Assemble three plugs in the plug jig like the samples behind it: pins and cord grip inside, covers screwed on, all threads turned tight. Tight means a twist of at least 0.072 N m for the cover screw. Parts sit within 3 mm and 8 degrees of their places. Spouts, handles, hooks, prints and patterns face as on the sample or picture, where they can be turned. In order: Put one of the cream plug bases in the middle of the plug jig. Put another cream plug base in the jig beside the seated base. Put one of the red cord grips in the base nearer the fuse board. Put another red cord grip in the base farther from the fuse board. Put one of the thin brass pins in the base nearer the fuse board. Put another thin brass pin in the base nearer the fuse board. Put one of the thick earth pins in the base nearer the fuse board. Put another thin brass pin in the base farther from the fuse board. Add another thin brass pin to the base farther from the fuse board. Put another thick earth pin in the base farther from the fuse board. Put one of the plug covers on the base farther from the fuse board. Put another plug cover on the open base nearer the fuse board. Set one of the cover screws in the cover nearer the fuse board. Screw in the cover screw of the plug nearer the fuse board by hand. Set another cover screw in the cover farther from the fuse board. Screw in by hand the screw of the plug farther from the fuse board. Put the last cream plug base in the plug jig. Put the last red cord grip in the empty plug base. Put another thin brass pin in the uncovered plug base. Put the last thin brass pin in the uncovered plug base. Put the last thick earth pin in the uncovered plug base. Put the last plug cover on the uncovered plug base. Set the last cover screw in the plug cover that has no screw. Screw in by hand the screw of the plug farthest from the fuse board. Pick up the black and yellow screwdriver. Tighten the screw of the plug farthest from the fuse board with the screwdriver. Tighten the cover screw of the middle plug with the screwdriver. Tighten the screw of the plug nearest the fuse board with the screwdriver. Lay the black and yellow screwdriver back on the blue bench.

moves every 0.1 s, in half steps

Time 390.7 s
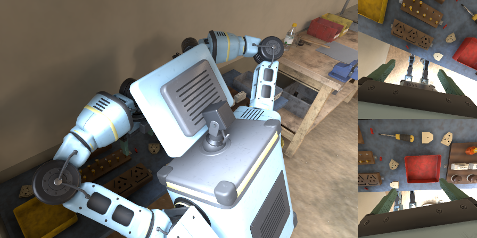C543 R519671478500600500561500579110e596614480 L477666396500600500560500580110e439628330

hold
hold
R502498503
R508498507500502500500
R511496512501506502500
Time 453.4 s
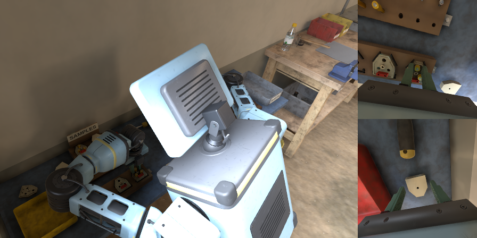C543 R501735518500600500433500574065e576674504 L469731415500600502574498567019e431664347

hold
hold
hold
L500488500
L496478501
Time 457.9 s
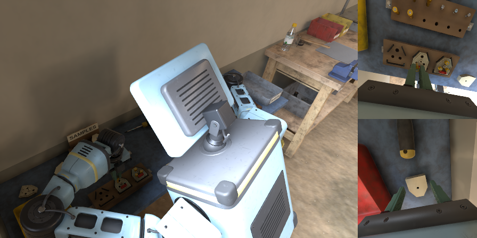C543 R501735518500600500433500574065e576673504 L454718395500600500574500567010e427659322

L506512495
hold
hold
hold
hold
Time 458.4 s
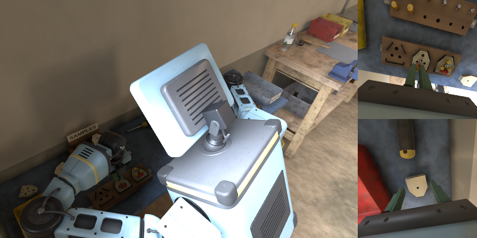C543 R501735518500600500433500574065e576673504 L455720394500600500574500567010e427660322

L500506500
L500514500503502500500e499504496
L499524498e499506496
L499528498503500500500
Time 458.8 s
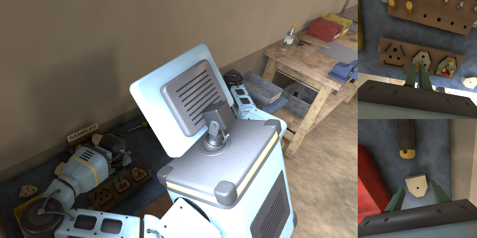C543 R501735518500600500433500574065e576674504 L455724394500600501575499566010e427661321

L502528499
L500528500
L500524500
L501518502
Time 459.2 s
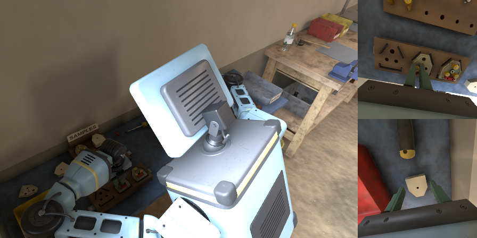C543 R501735518500600500433500574065e576674504 L455729394500600502574499567010e426664321

L500510500
hold
hold
hold
L500502500500500500510
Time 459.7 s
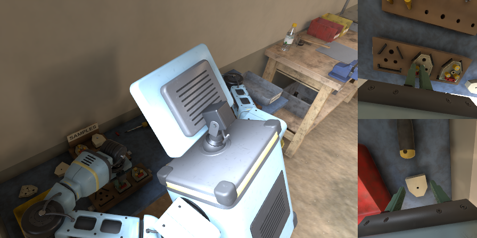C543 R501735518500600500433500574065e576674504 L455730394500600502575499567010e426665321

L500502500500500500505
hold
L500500500
hold
hold
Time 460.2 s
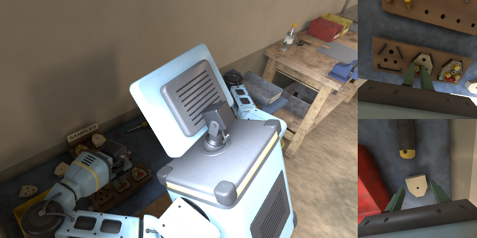C543 R501735518500600500433500574065e576674504 L455730394500600502575498567015e426665321

L500486500
L495474504
L470472520
L442478539500500500506
